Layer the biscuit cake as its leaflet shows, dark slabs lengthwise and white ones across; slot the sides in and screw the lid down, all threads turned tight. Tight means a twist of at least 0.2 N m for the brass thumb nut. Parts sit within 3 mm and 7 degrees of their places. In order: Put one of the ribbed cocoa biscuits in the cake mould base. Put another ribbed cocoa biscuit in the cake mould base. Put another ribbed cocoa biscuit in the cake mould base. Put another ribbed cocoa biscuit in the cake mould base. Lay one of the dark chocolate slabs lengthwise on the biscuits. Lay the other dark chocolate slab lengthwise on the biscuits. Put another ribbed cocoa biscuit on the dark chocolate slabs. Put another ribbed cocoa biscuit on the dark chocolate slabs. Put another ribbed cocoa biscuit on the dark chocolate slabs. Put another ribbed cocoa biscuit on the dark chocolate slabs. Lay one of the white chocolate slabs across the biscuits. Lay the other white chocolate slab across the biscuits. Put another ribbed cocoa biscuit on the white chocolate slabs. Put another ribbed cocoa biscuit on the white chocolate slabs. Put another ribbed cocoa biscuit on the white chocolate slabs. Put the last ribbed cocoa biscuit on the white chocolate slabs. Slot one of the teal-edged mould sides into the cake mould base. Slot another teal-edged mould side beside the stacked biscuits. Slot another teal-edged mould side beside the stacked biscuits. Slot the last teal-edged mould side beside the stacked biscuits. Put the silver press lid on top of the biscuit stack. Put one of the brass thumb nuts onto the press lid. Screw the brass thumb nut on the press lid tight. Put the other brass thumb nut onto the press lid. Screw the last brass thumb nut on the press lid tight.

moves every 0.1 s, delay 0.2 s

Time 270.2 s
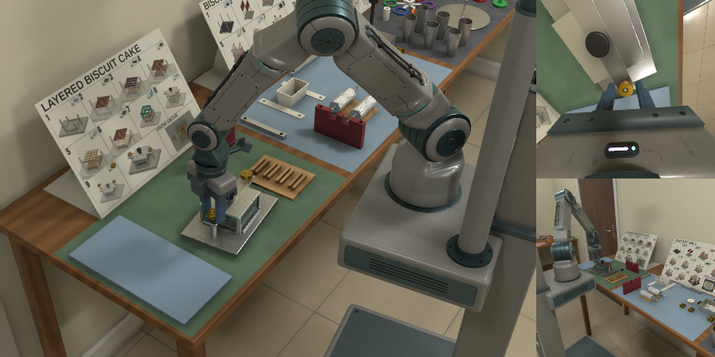C540 R473776547500600500575500433037e525649531

R500500500500445500500
R500499501500445500500
R500499500500446500500
R500500500500446500500
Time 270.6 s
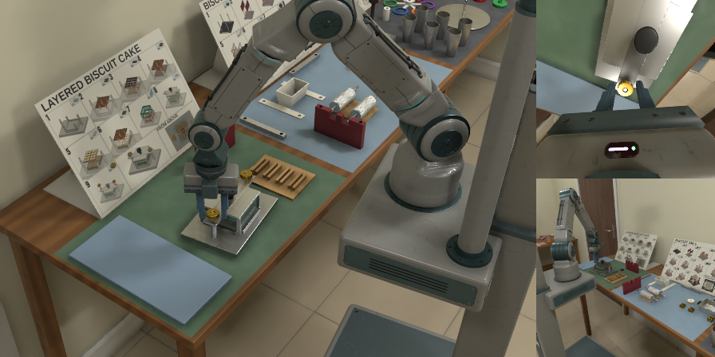C540 R473776547500600500600500506037e525647539

R500500500500446500500
R500500501500445500500
R500500500500445500500
R500500500500446500500
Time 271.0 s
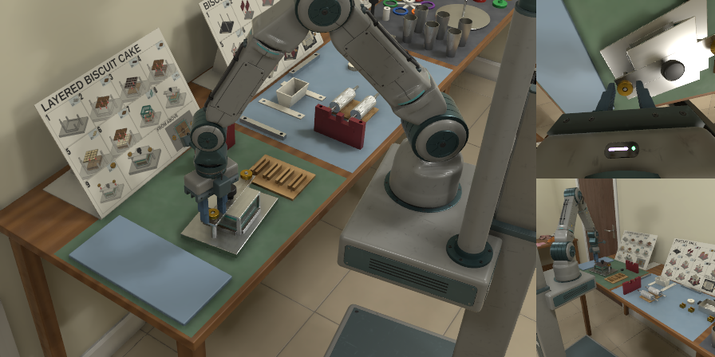C540 R473776547500600500574500568037e524646547

R500500500500446500500
R500500500500446500500
R500500500500445500500
R500500500500445500500
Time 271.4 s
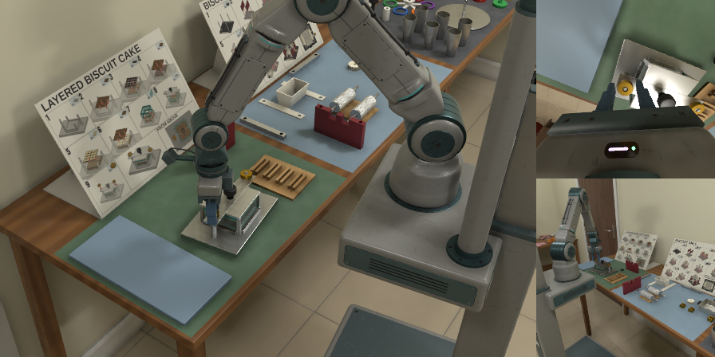C540 R473776547500600500494500600037e524646555

R501500501500446500500
R501500501500446500500
R500500500500446500500
R500500500500445500500
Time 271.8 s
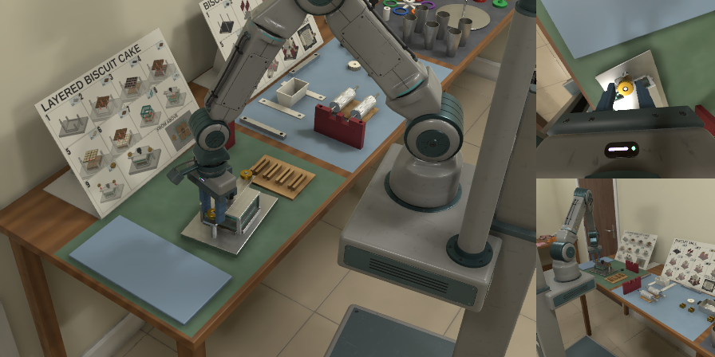C540 R473776547500600500425500567037e524647563

R500500500500445500500
R500500500500446500500
R500499500500446500500
R500500500500445500500
